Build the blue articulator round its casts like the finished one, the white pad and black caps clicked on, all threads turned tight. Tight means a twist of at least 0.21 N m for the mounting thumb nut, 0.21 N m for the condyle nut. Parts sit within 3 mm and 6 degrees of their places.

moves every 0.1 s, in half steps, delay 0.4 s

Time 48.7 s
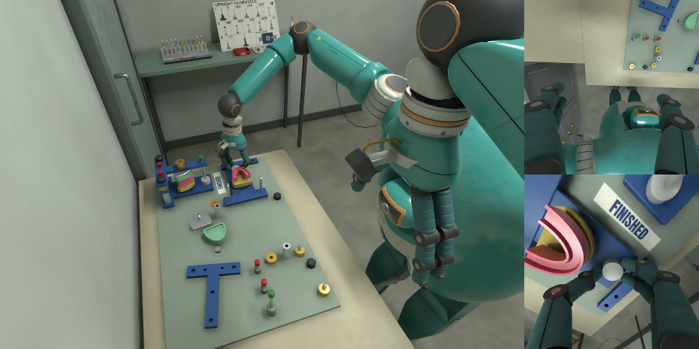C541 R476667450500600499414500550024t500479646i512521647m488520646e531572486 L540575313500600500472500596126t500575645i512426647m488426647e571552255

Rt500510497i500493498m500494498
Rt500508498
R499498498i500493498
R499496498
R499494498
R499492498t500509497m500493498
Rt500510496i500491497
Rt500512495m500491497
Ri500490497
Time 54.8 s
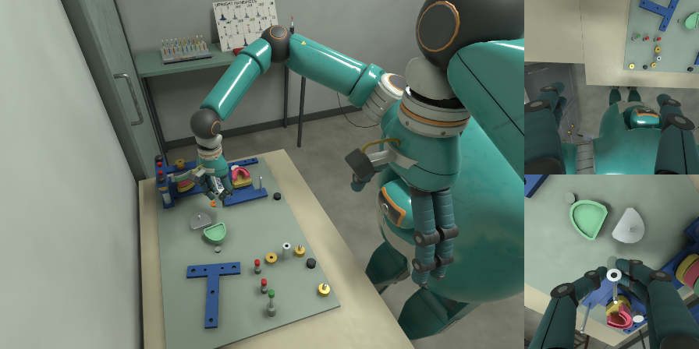C541 R467651405500600499413500550010t500487645i512513647m488514647e510567458 L540575313500600500472500596126t500575645i512426647m488426647e570552255

R508528519
R500546507t500509497i500493498m500491497
R500536500t500507497i500494498m500493497
hold
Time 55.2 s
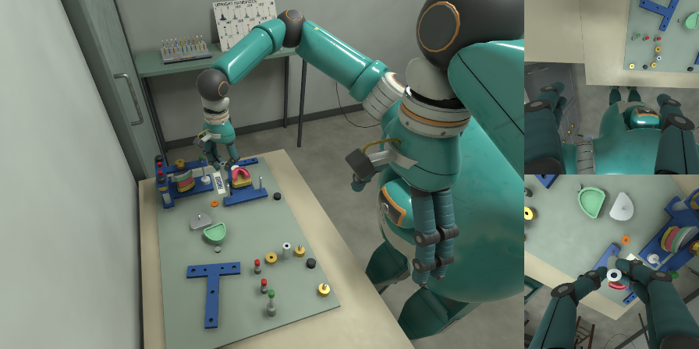C541 R472634414500600499415500553009t500487645i512513646m488514647e519561469 L540575313500600500472500596126t500575645i512426647m488426647e571552255

hold
Ri500495498
R500502500
R498510501
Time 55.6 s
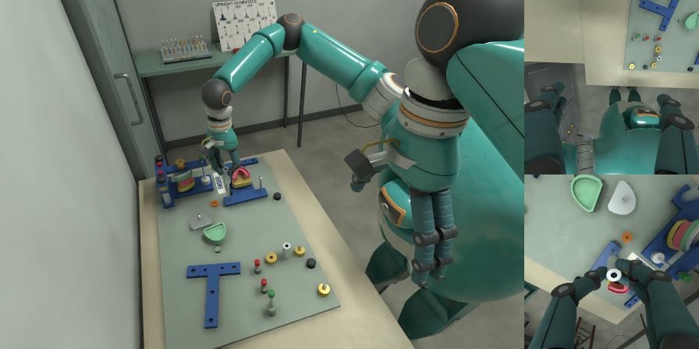C541 R473641416500600500416500554010t500487646i512513647m488514647e520564471 L540575313500600500472500596126t500575645i512426647m488426647e570553255

R498520501e497500495
R500534500e493504493
R500544497e490510493
R502554499e487516492
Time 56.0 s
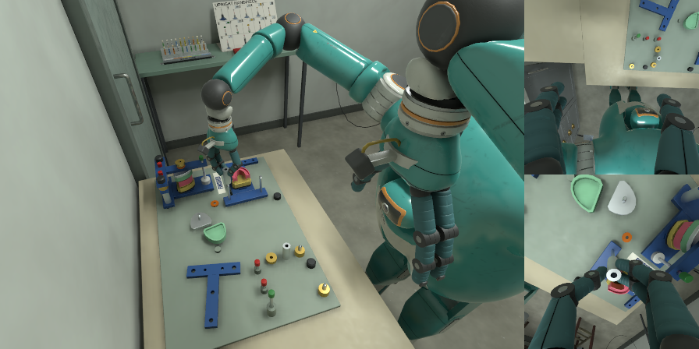C541 R473641416500600499416500554010t500487646i512513646m488514647e520564471 L540575313500600500472500596126t500575645i512426647m488426647e571552255

R500560500e486518490
R500552500
R500544500
R500524500
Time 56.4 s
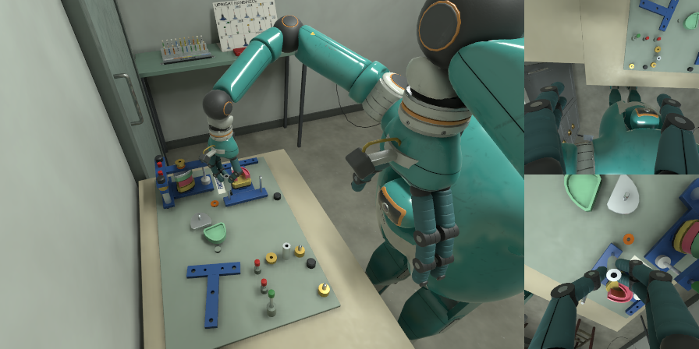C541 R473649415500600499416500554010t500487646i512513646m488514647e518565470 L540575313500600500472500596126t500575645i512426647m488426647e571552255

hold
hold
R500502500t500510496i500494497m500492497
Rt500508497i500495498m500494498
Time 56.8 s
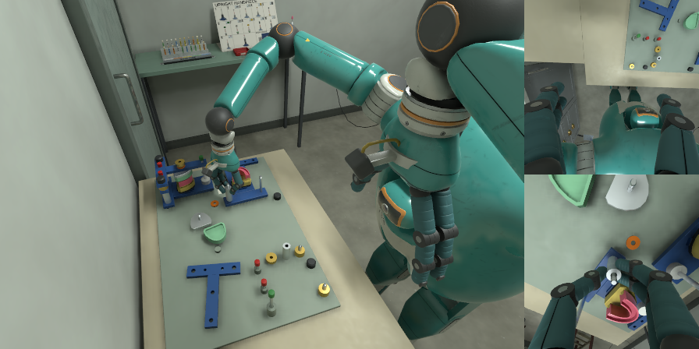C541 R473659415500600500416500554010t500487646i512513646m488514647e516568468 L540575313500600500472500596126t500575645i512426647m488426647e570553255

Rt500502499i500498499m500498499
Rt500499500i500501500m500501500
Rt500498500i500502500m500502500
Rt500497500i500504500m500503500
Rt500496500i500505500m500504500
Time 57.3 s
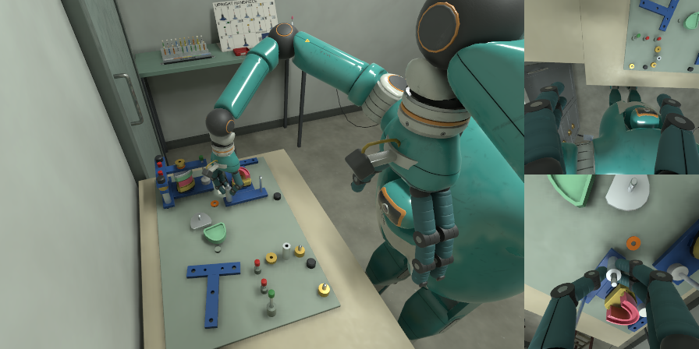C541 R473660415500600499416500554010t500487645i512513646m488514647e515569468 L540575313500600500472500596126t500575645i512426647m488426647e570553255

Rt500493500i500506500m500506500
R500498500t500495500m500504500
hold
hold
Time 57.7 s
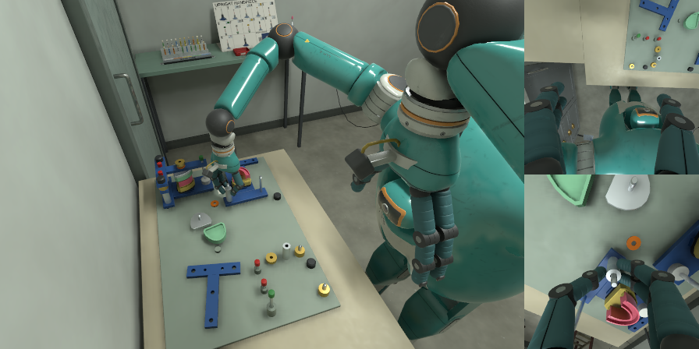C541 R473660415500600500416500554015t500484646i512516646m488516647e515569468 L540575313500600500472500596126t500575645i512426647m488426647e570553255

hold
R500498500
R500494500
R500474500
R502454499
R507438493500498500500
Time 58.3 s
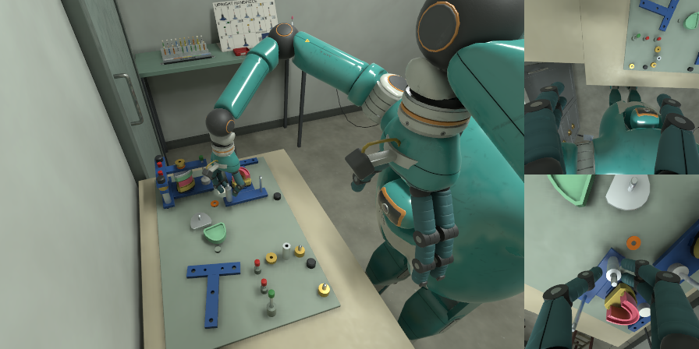C541 R473660415500600499416500554025t500478646i512521646m488521647e515569468 L540575313500600500472500596126t500575645i512426647m488426647e570553255

R518434480502494499500
R537458456502488499500
R557488432500484500500e490480473
R565510419500480500500
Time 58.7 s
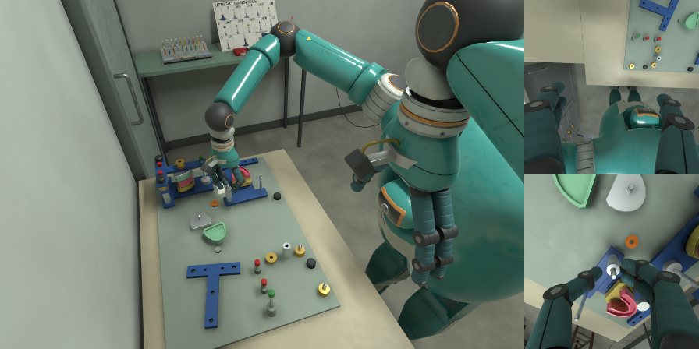C541 R473654415500600499416500554025t500478646i512521646m488521647e517567469 L540575313500600500472500596126t500575645i512426647m488426647e570553255

R567518415500480500500
R570522415500480500500
R570520415500480500500
R568520417499480498500e471492429
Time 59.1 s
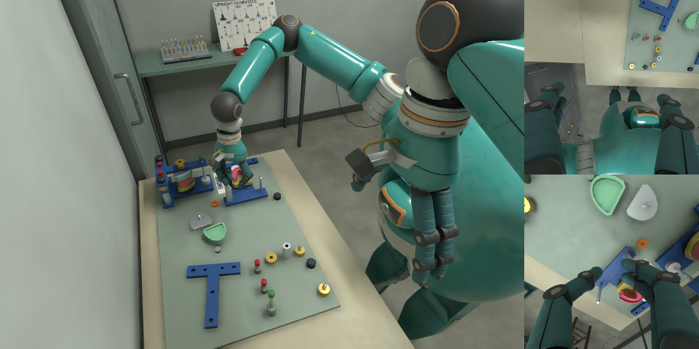C541 R480645406500600500412500547026t500478646i512521646m488521647e517563467 L540575313500600500472500596126t500575645i512426647m488426647e570553255

R568520417499480498500
R568520417500480500500
R566520421500480500500
R550522439499486498500
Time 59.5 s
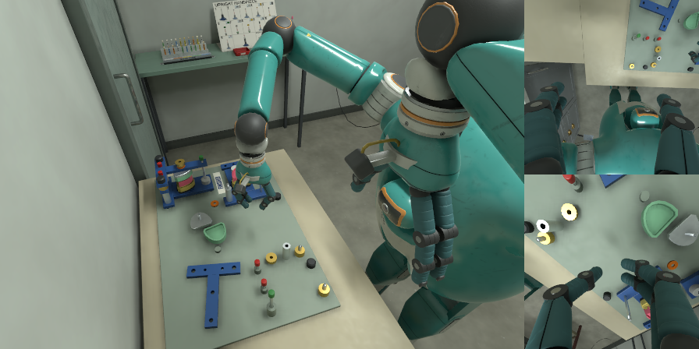C541 R495649388500600500406500533026t500478646i512521646m488521647e511562455 L540575313500600500472500596126t500575645i512426647m488426647e570553255

R531522461499490498500
R514514482
hold
hold
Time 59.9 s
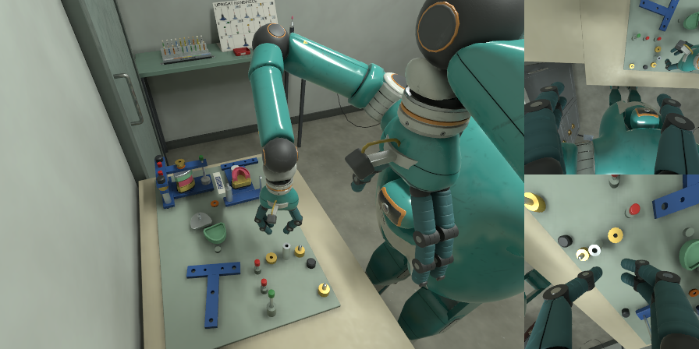C541 R510654371500600501402500519026t500478646i512521646m488521647e505561437 L540575313500600500472500596126t500575645i512426647m488426647e570553255

hold
R500514500e498504497
R499526498498500501500e495510493
R497532500e494514492
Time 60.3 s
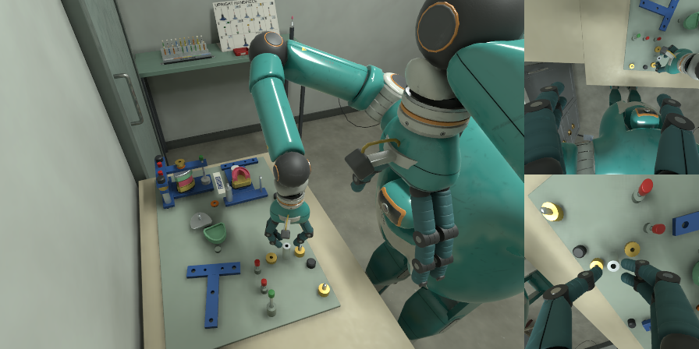C541 R514657366501600501401501514026t500478646i512521646m488521647e504563430 L540575313500600500472500596126t500575645i512426647m488426647e570552255

R498528501e495512493
R500518500
hold
hold
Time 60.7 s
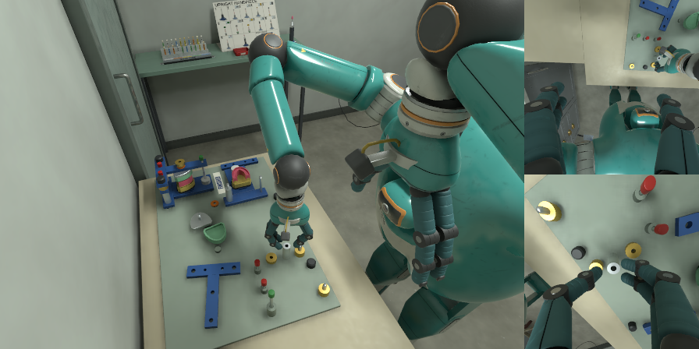C541 R514659366500600500401500514026t500478646i512521646m488521647e503564430 L540575313500600500472500596126t500575645i512426647m488426647e570553255

hold
Rt500505500i500497501m500496500
Ri500496501m500495500
Rt500505500i500496500m500495500
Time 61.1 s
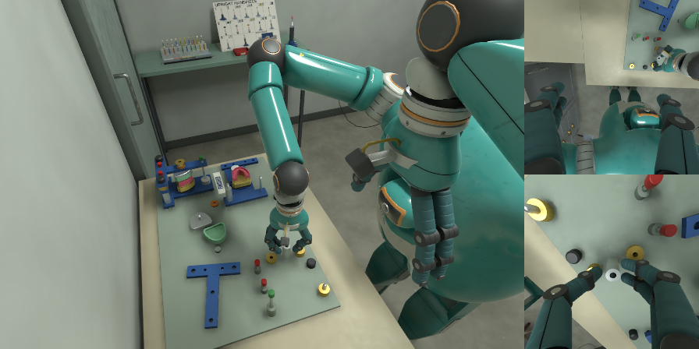C541 R514663366500600500401500514026t500478646i512521646m488521647e503566429 L540575313500600500472500596126t500575645i512426647m488426647e571552255

Rt500505500i500494500m500495500
Rt500505500i500494500m500495500
Rt500505500m500495500
Rt500501500m500499500
Rt500505498i500497499m500497499
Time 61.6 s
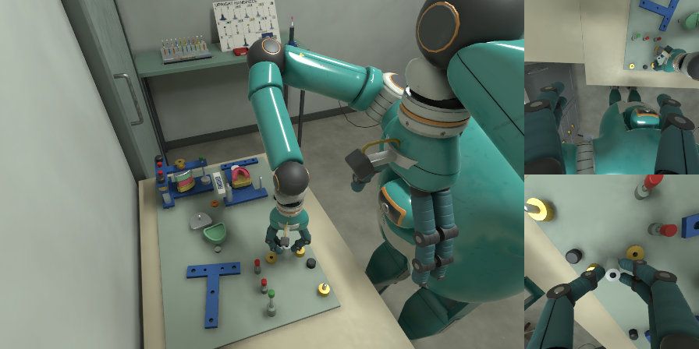C541 R514663366500600500401500514018t500483646i512518647m488517647e503566429 L540575313500600500472500596126t500575645i512426647m488426647e571552255

Rt500509496i500494497m500494497
Rt500512494i500492496m500491496
R500498500t500511495
R499482506t500511496i500491497m500491497
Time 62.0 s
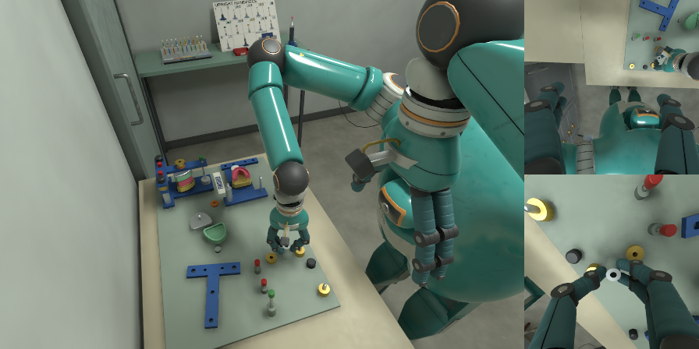C541 R514663366500600500401500514012t500485646i512514647m488514647e503566429 L540575313500600500472500596126t500575645i512426647m488426647e571552255

R496464515
R487458547500502500500
R477458578
R472460599500502500500e535482608
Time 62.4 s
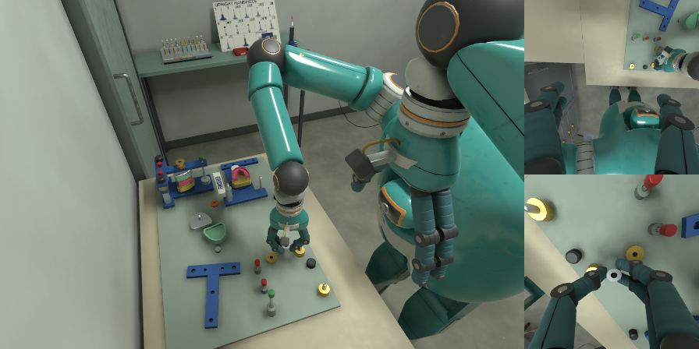C541 R514663366500600500401500514009t500487645i512514646m488514647e503566429 L540575313500600500472500596126t500575645i512426647m488426647e571552255

R473460603500502500500e548484611
R471460604502504499500e553494612
R470458603e561498609
R471460604502504499500e567502600
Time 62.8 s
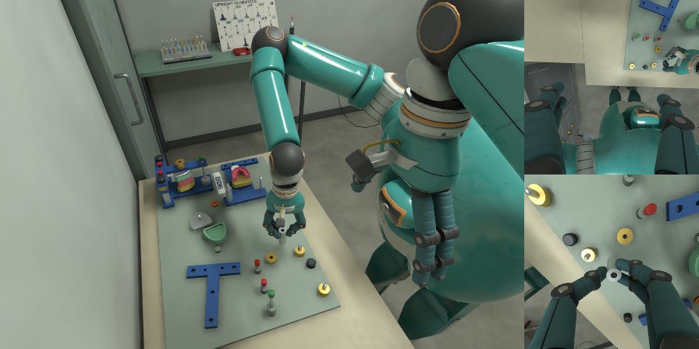C541 R511655375500600500401500515009t500487646i512513647m488513647e506562441 L540575313500600500472500596126t500575645i512426647m488426647e571552255

R473462603
R472460601
R474466595500502500500
R482492567
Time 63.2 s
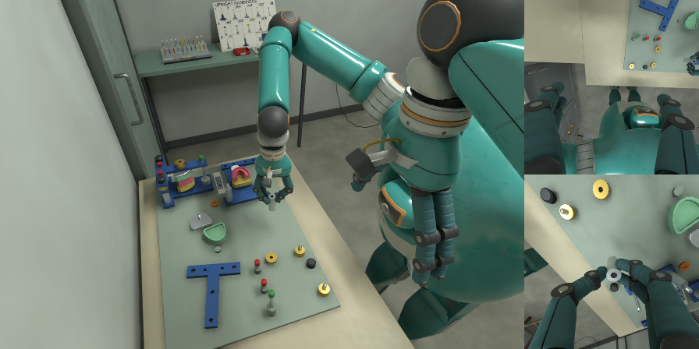C541 R505646397500600499401501517009t500487646i512513647m488513647e518560466 L540575313500600500472500596126t500575645i512426647m488426647e571552255

R488518538503502500500
R493520517
hold
hold
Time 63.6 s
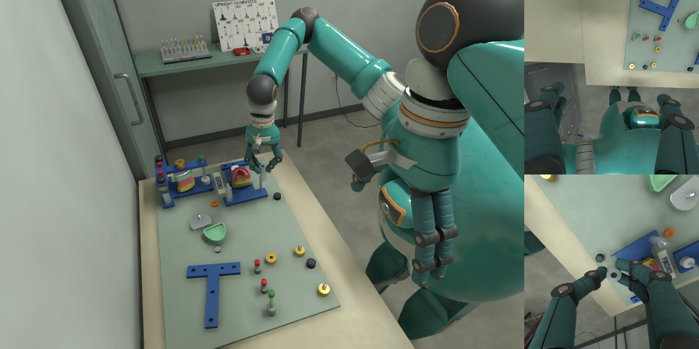C541 R499638418501600498402501519009t500487646i512513647m488513647e533563484 L540575313500600500472500596126t500575645i512426647m488426647e571552255

hold
R500508497
R500520497
R500536500
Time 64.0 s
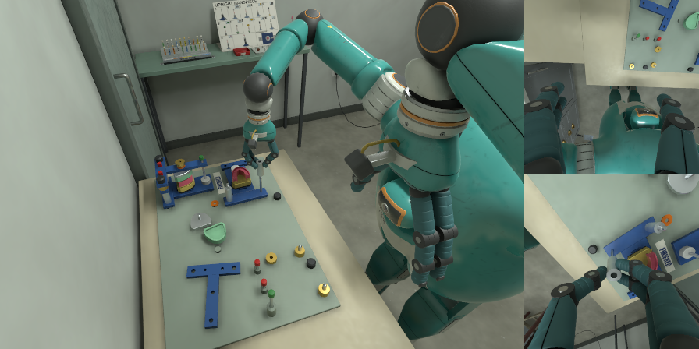C541 R498641423501600499402501520009t500487646i512513647m488513647e535565486 L540575313500600500472500596126t500575645i512426647m488426647e571552255

R500548500
R500556500
R502556499
R502550499498500501500e487506492
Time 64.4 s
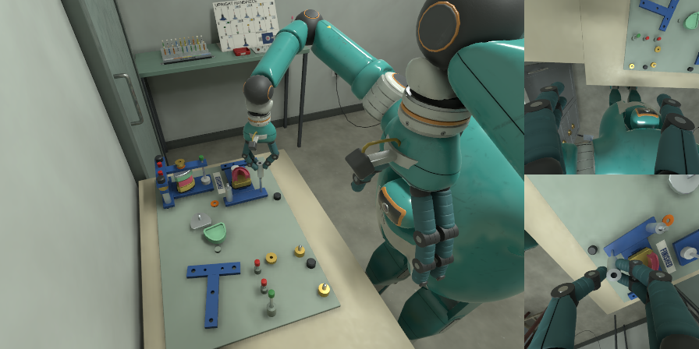C541 R498643423501600499402501520009t500487646i512513647m488513647e534565486 L540575313500600500472500596126t500575645i512426647m488426647e571552255

R502542499e489502491
R500524500
hold
hold
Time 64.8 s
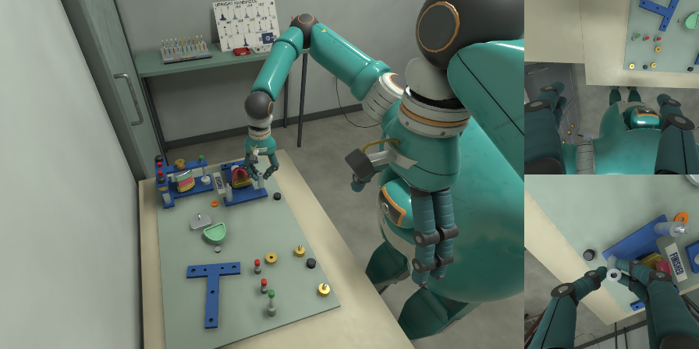C541 R498654423501600500402501520009t500487646i512513647m488513647e531568484 L540575313500600500472500596126t500575645i512426647m488426647e571552255

hold
Rt500508497i500494498m500493498
Rt500503499i500498499m500498499
Rt500499500i500501500m500501500
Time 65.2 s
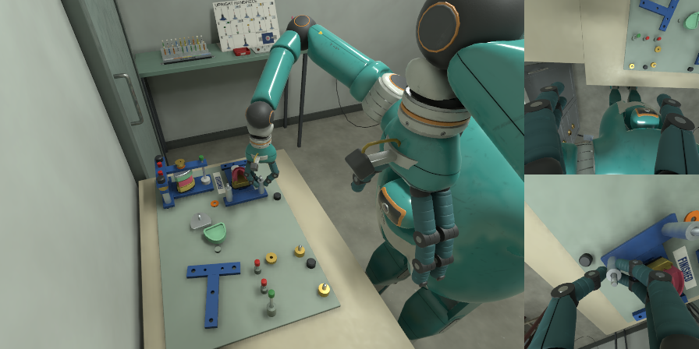C541 R498659423500600499402500520009t500487646i512513647m488513647e529568483 L540575313500600500472500596126t500575645i512426647m488426647e570552255

Rt500498500i500502500m500502500
Rt500497500i500503500m500503500
Rt500496500i500504500m500504500
Rt500490500i500510500m500509500
Rt500492500i500508500m500507500
Ri500505500
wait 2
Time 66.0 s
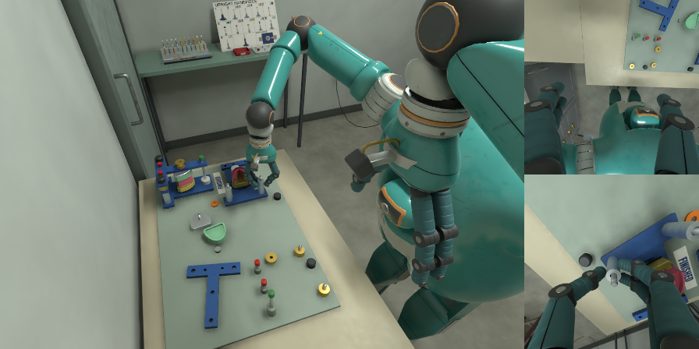C541 R498660423500600499402501520016t500483646i512516647m488517647e529568483 L540575313500600500472500596126t500575645i512426647m488426647e570553255

R500498500
R500492500
R500472500
R501450502
R501432502
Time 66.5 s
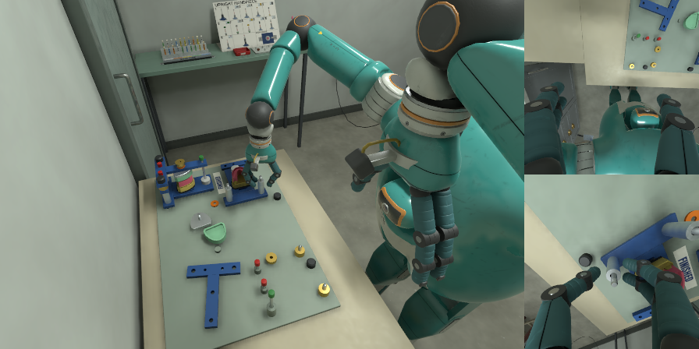C541 R498660423500600499402501520031t500475646i512523647m488523647e529568483 L540575313500600500472500596126t500575645i512426647m488426647e570552255

R500428507499506498500
R491450531500524497500
R478482562502546499500
R471520583500560500500
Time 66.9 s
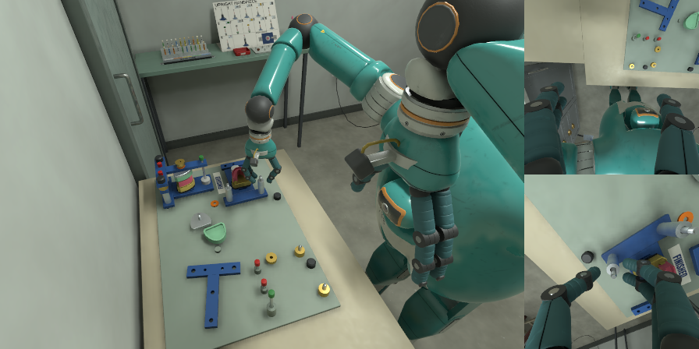C541 R498654423500600499402500520031t500475646i512523647m488523647e532567484 L540575313500600500472500596126t500575645i512426647m488426647e570552255

R468548592500568500500
R467558595502568499500
R468560592503568500500
R469560591501568502500
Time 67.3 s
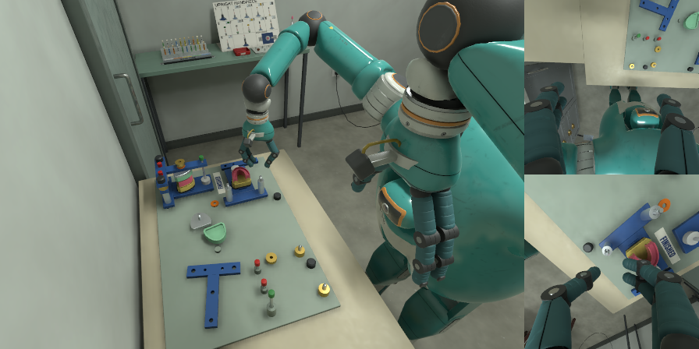C541 R496644430501600499407501536031t500475646i512523647m488523647e538567489 L540575313500600500472500596126t500575645i512426647m488426647e571552255

R470558585501564502500
R476550566500548500500
R483540542500532500500
R494524519
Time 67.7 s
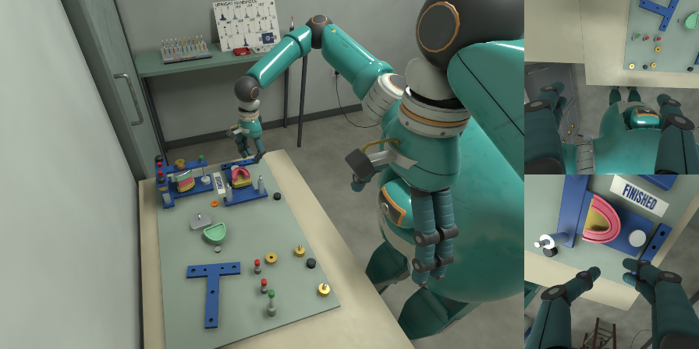C541 R489655449501600499436501577031t500475646i512523647m488523647e544571493 L540575313500600500472500596126t500575645i512426647m488426647e571552255

R499508506501504502500
hold
hold
hold
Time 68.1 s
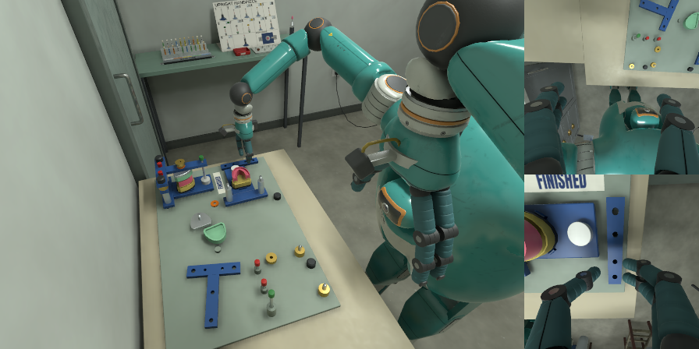C541 R484666464501600499468501595031t500475646i512523647m488523647e543573494 L540575313500600500472500596126t500575645i512426647m488426647e571552255

hold
R499518498
R499534498
R500528500
R500510500
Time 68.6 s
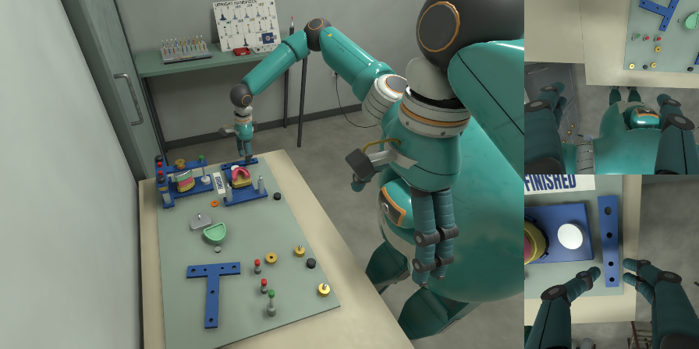C541 R484667465500600499470501595031t500475646i512523647m488523647e543573494 L540575313500600500472500596126t500575645i512426647m488426647e571552255

hold
hold
Rt500505500i500495500m500495500
hold
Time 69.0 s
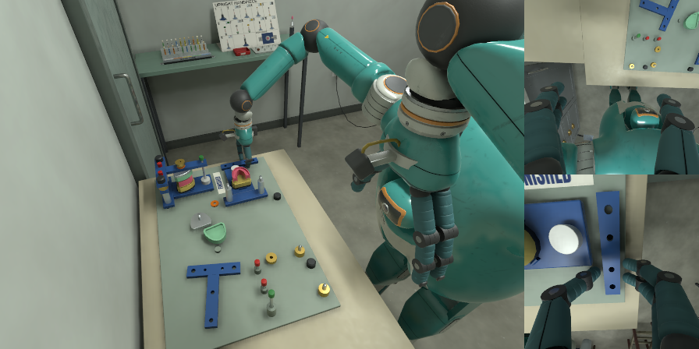C541 R484671465500600499470501595031t500475646i512523647m488523647e541573493 L540575313500600500472500596126t500575645i512426647m488426647e570552255

Rt500505500i500495500m500495500
Rt500506499i500500499m500500499
Rt500506499m500500499
Rt500506499
hold
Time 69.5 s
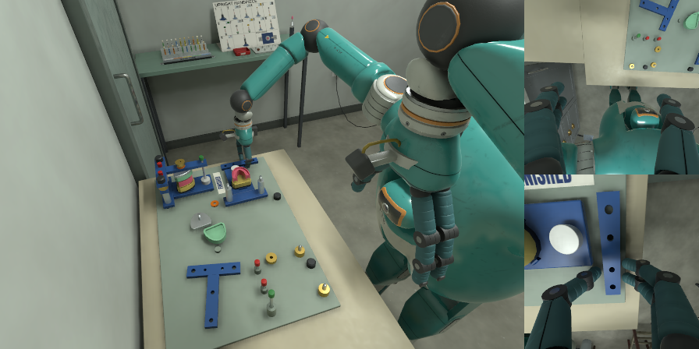C541 R484671465500600499470501595027t500477646i512522647m488522647e541573493 L540575313500600500472500596126t500575645i512426647m488426647e570552255

Rt500505500
Rt500501500
Rt500506498i500495499m500495499
Rt500511495i500491497m500490497
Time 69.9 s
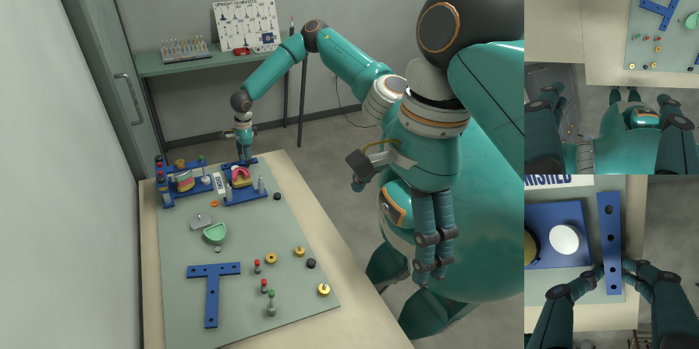C541 R484671464500600499470501595024t500482646i512523647m488523647e541573493 L540575313500600500472500596126t500575645i512426647m488426647e570553255

Rt500515493i500488496m500487496
Rt500513494
R502498499i500489497
R502492499
R500470500
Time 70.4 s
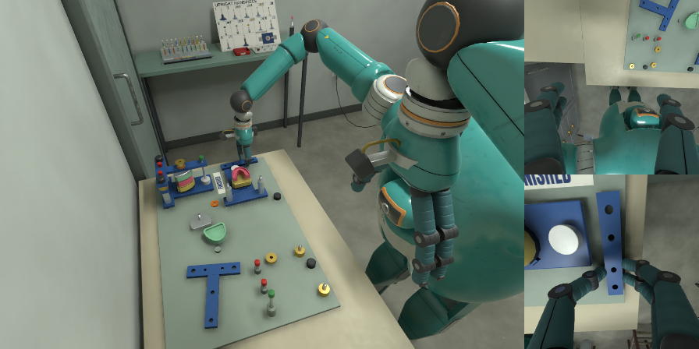C541 R484671465500600499470501595020t500485645i512521646m488522646e541573493 L540575313500600500472500596126t500575645i512426647m488426647e570552255

R502446499t500513495
R502426486
R507420468
R511432436
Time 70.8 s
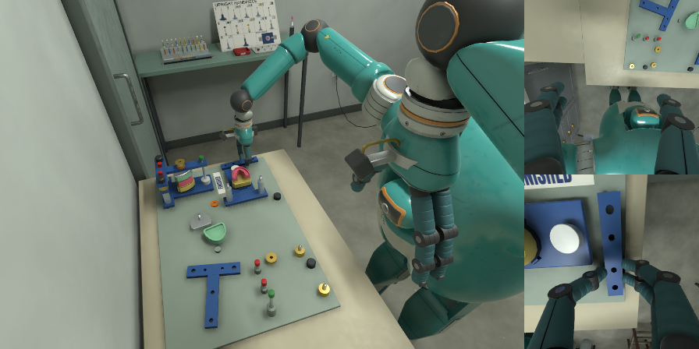C541 R484670465500600499470501595019t500485644i512521646m488521646e541573493 L540575313500600500472500596126t500575645i512426647m488426647e570552255

R516452405500498500500
R517462387
R517464382e450482465
R519466386499498498500e447474457
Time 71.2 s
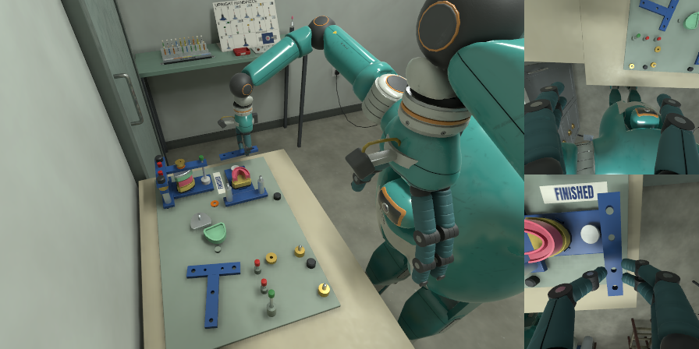C541 R485655460500600499470501595019t500485645i512521646m488521646e546572495 L540575313500600500472500596126t500575645i512426647m488426647e571552255

R518474391
R513502422
R507528455
R503528483
